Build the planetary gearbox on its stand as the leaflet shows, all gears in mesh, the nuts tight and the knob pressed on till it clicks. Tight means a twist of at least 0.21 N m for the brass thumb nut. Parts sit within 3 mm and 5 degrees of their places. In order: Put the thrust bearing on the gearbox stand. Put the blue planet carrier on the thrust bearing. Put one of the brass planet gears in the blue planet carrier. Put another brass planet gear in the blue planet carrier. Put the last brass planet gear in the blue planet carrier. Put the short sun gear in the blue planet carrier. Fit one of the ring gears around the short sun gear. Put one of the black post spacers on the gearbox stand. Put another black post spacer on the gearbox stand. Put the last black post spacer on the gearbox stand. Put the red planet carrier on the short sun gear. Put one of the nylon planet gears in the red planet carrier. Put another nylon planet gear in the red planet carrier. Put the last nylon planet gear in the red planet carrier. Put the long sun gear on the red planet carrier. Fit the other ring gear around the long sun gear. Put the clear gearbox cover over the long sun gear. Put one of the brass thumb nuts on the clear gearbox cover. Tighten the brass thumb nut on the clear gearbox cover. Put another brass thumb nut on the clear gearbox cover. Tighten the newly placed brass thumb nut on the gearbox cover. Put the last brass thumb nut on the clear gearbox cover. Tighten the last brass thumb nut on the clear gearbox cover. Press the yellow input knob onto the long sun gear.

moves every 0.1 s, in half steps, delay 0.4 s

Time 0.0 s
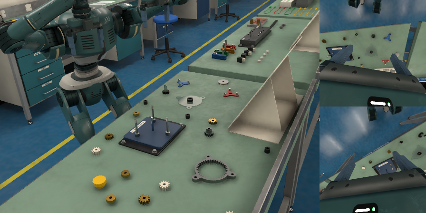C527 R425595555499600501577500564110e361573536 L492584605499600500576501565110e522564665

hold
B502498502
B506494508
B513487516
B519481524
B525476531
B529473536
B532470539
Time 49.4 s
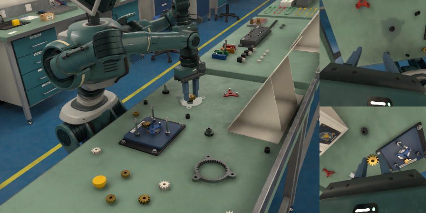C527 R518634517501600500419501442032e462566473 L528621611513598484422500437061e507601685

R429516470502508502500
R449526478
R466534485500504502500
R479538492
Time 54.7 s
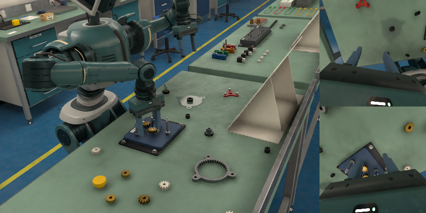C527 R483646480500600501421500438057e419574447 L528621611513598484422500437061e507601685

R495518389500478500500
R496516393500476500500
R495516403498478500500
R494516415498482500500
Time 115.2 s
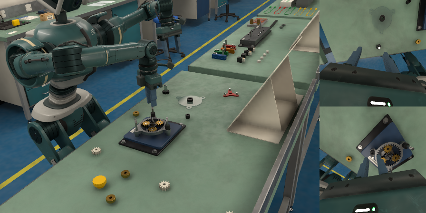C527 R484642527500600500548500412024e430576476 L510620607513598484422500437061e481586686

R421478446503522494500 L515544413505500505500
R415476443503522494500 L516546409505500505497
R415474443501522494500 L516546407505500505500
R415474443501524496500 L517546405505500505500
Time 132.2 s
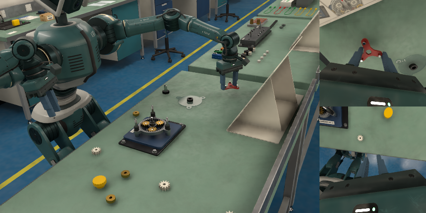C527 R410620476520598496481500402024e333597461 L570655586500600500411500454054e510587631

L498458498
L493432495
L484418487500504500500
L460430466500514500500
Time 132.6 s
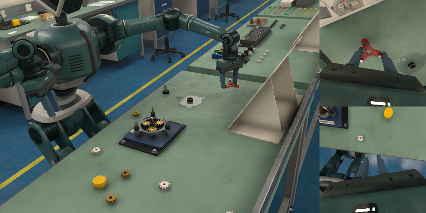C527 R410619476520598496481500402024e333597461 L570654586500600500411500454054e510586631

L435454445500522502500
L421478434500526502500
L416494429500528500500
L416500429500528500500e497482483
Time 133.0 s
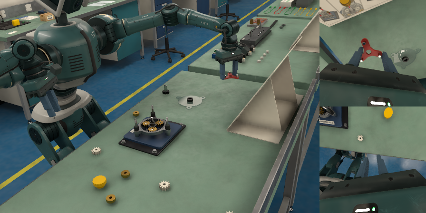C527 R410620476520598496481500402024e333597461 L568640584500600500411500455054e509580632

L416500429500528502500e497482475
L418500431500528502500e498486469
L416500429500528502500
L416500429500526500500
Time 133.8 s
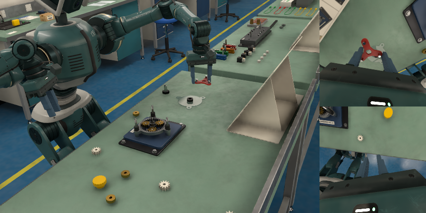C527 R410619476520598496481500402024e333597461 L533634555500600500400500494054e507572625

L418500429498528500500
L420500429498528500500
L418500431500528500500
L425500436500524500500
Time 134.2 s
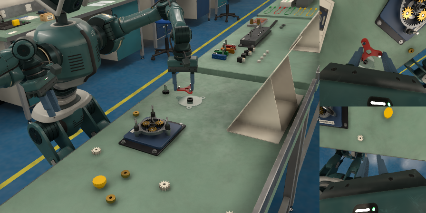C527 R410620476520598496481500402024e333597461 L514634539500600501401500515054e506571613

L435504445500520500500
L452512456500516500500
L463520468500512500500
L475528481498508502500
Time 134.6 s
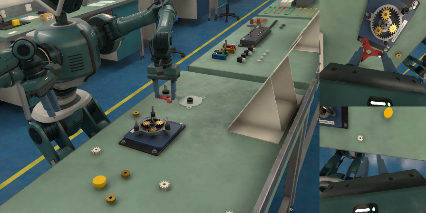C527 R410620476520598496481500402024e333597461 L496634523500600500407500537054e501570597

L486532489498506500500
L495530495
L498522498e497502495
L500510500
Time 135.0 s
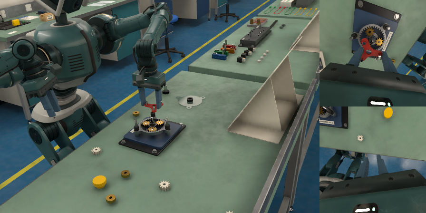C527 R410620476520598496481500402024e333597461 L484637513500600501412500548054e496572586

hold
hold
hold
hold
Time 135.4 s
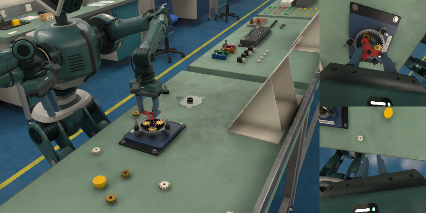C527 R410620476520598496481500402024e333597461 L482644511501600500414500551054e496574584

hold
hold
L502500500
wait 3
L500504500
L502510500500500502500
L500514500
L500516500
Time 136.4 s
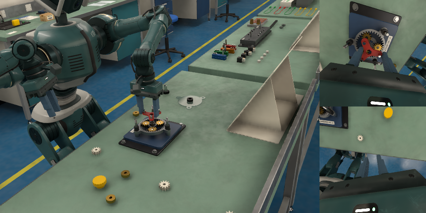C527 R410620476520598496481500402024e333597461 L482644511501600500414500551054e496574584

L498520500
L500522500
L500520500
L500514500
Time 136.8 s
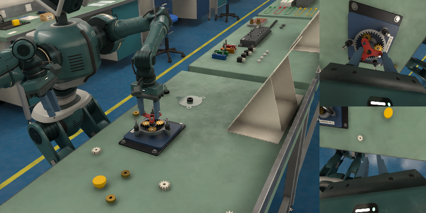C527 R410620476520598496481500402024e333597461 L482646511500600500414500550054e496575584

L500508500
hold
hold
L500502500502500500514
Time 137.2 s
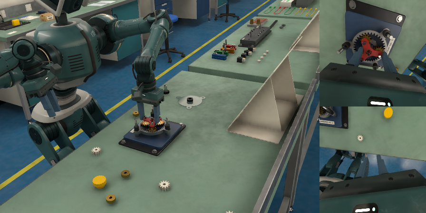C527 R410620476520598496481500402024e333597461 L482651511500600500414500550054e497578583

L500502500502500500507
hold
hold
L500492500
L500476500
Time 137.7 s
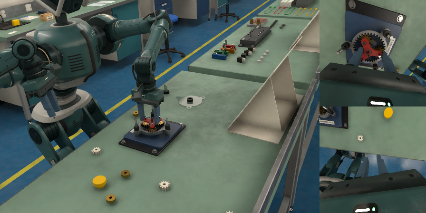C527 R410620476520598496481500402024e333597461 L482651511500600500414500550057e497578583

L500464500
L500458500
L500462500
L500474500
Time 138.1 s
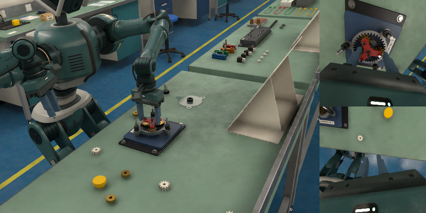C527 R410620476520598496481500402024e333597461 L482651511500600501414499550061e496578583

L500486498
hold
L500500500
hold
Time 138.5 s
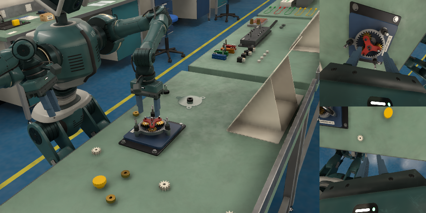C527 R410620476520598496481500402024e333597461 L482642511500600501414499551061e496574584

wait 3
R507500497502500500500
R519502496
R530502492502498498500
R537502487
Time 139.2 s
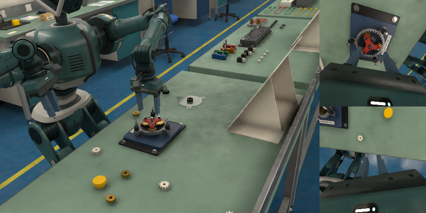C527 R410620476520598496481500402024e333597461 L482641511500600501414499551061e496573584

R538504481
R537504477e525480489
R533504476e518472493 Le498496500
R527504477498502500500e513470498
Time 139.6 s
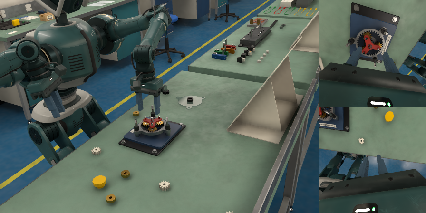C527 R415620474521598498482502402024e336595459 L482641511500600501414499551061e496573584

R521502476496502499500
R514500480496502501500
hold
hold
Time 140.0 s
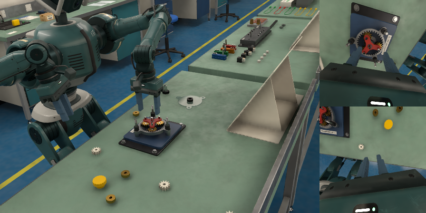C527 R422621470521598498482502402024e341591457 L482641511500600501414499551061e496573584

hold
hold
R504516509502500502533 L502498519498494500500
R508536520503500507500 L504494542496486501500
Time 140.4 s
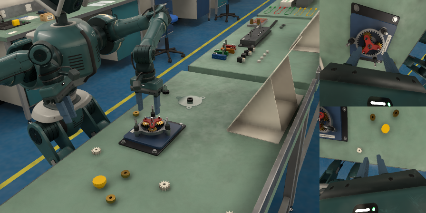C527 R425621467520598496481500402024e343587456 L482641511500600501414500551061e496573584

R515558536502498511500 L507488567496478501500
R522574545502496513500e546482485 L509484587496472501500
R523584549503496515500e563480482 L509482600495468503500
R523586551503496515500e576478484 L510480606495466503500
R520578545502496513500e572490486 L510480606495466503500
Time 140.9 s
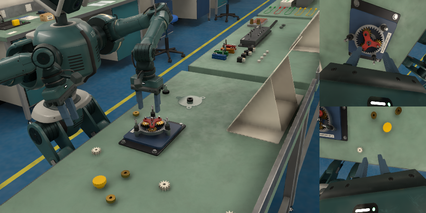C527 R426625469518598497481500402034e344586456 L483640516500600499411500546061e498572589

R515566538502498511500 L510480606495464503500
R511554527503498507500 L510482606496464501500
R509546518501498504500 L512482606496464501500
R504534509 L512480604496466501500
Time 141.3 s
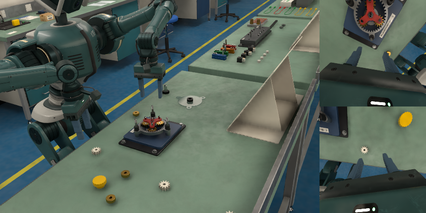C527 R431643480507600499484500401057e358581452 L485636537500600495403501524061e504566611

R502522502 L512480606496466501500e467518628
R500510500 L512480606496464499500e457526628
L514480605496464499500
L514482605496466499500
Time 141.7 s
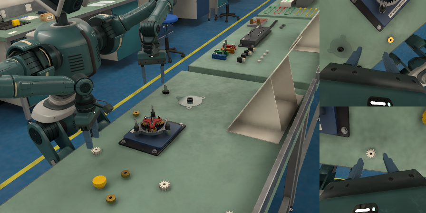C527 R433656486500600500486500401057e370581451 L488632560501599490400500497061e503565639

R500500500 L514482605496466497500
L513482600496468497500
L514482594496470497500
L513486578498474498500
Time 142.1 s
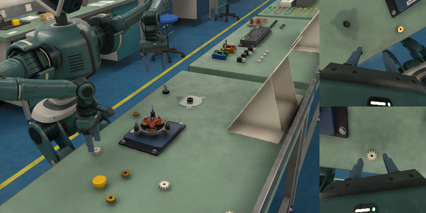C527 R434659487500600500486500401057e371582450 L491627584504599486405500470061e494572667

L510490561500480498500
L508492542500486498500
L505494525500492498500
L504498513502496500500
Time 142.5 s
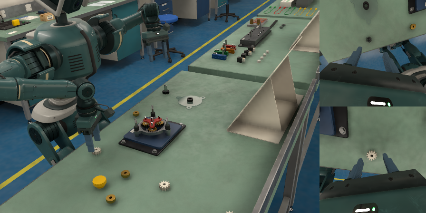C527 R434659487500600500486500401057e371582450 L493623606510598483415499447061e479592687

L501500504
hold
hold
R502510502500502500494
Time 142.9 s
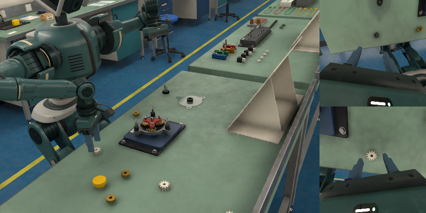C527 R434659487500600500486500401057e371582450 L495622616513598483422500438061e472601692

R503522505
R502526502500502502494e511518496
R500524500500502502494e503522494
R500520500500500500494
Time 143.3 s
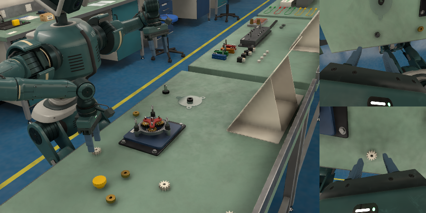C527 R434659487500600500486500401057e371582450 L495622617513598484422500437061e472601692

R500514500
hold
R500502500
R500500500500500500494
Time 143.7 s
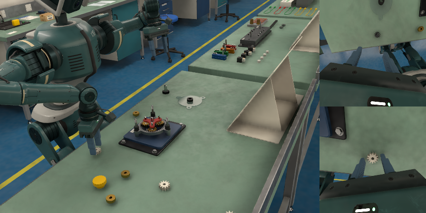C527 R434664487499600500484500401045e374585450 L495622617513598484422500438061e472601692

hold
R500500500500500500494
hold
R500500500500500500494
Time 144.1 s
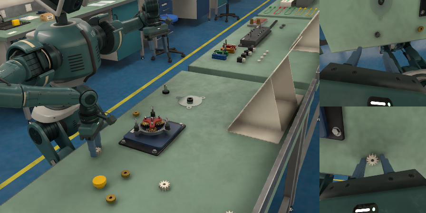C527 R434666487500600500484500401042e374586450 L495622617513598484422500438061e472601692

hold
R500498500500500500494
R500484500
R500468500
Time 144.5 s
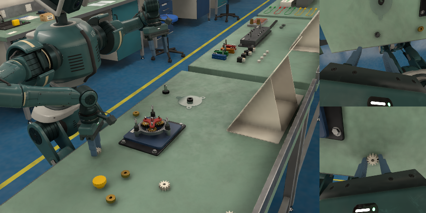C527 R434666487500600500484500401032e374586450 L495622617513598484422500438061e472601692

R500458500
R500456500
R500468500
R500480500
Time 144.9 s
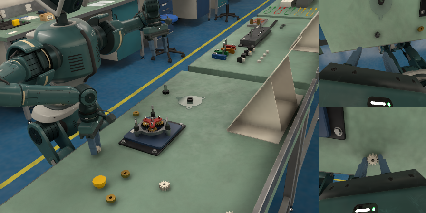C527 R434664487500600500484500401032e373586450 L495622617513598484422500438061e472601692

hold
R500498500
hold
hold
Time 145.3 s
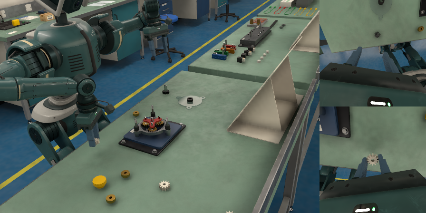C527 R434656487500600500484500401032e371584450 L495622617513598484422500438061e472601692

R500482500
R500460500
R504434503e493474505
R513420507e505464507
R541426518502498500500e543458510
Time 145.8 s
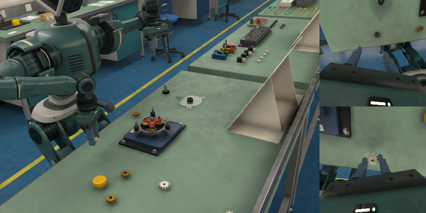C527 R434655487499600500484500401032e371583450 L495622617513598484422500438061e472601692

R569446532502496500500e580454516
R588472540500494500500
R595492545500494500500
R597500546500494500500
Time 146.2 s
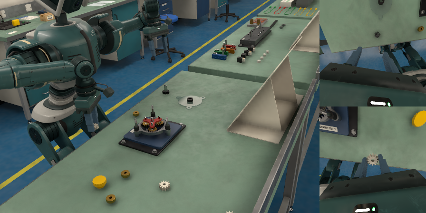C527 R436640488500600500484500401032e370578451 L495622617513598484422500438061e472601692

R597500546500494498500
R597502546500494498500
R595502543500494498500e590496550
R588504540500494498500
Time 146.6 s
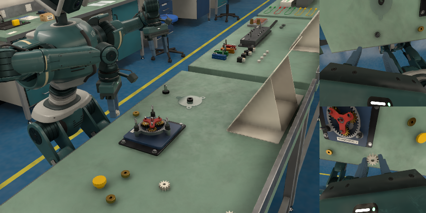C527 R456634497499600500489500401032e391570456 L495622617513598484422500437061e472601692

R575506533498496498500
R560512526498496498500
R545520519
R529528510500498498500
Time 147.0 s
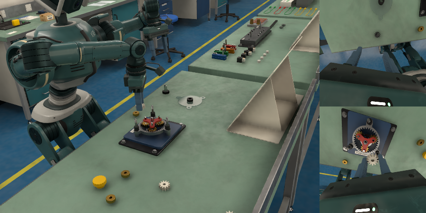C527 R477634508499600501494501400032e413568466 L495622617513598484422500437061e472601692

R517532505
R509528504
R502522500
hold
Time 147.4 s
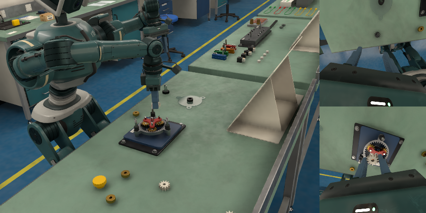C527 R489638513499600500496500400032e425571474 L495622617513598484422500438061e472601692

R498504500
hold
R500500500
hold
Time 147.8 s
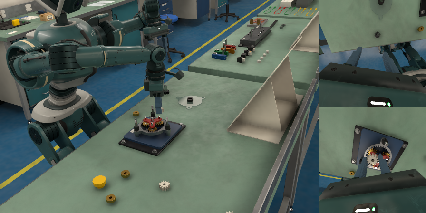C527 R491643514500600500497500400032e428574475 L495622617513598484422500438061e472601692

hold
R500512502
R499524504500502500500
R499522504
R500516502
R500514500
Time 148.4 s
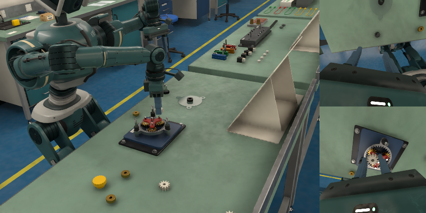C527 R491643514500600500497500400032e428574475 L495622617513598484422500438061e472601692

R500514500
R500514500
R498514500
hold
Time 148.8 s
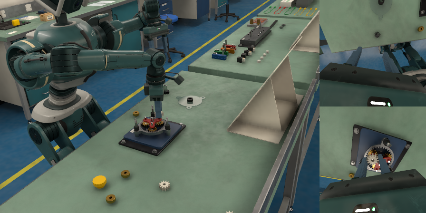C527 R491648514500600500496500400032e429576475 L495622617513598484422500438061e472601692

R500502498
hold
hold
R500502500500500500514
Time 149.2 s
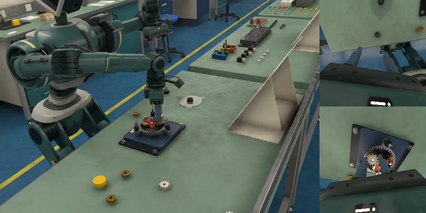C527 R491651514500600500496500400032e429578475 L495622617513598484422500438061e472601692

R500502500500500500507
hold
hold
R500498500
R500486500
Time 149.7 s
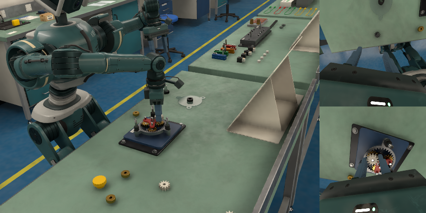C527 R491651514500600500496500400037e429578475 L495622617513598484422500438061e472601692

R500474500
R500466500
R500464500
R500472500
R500484500
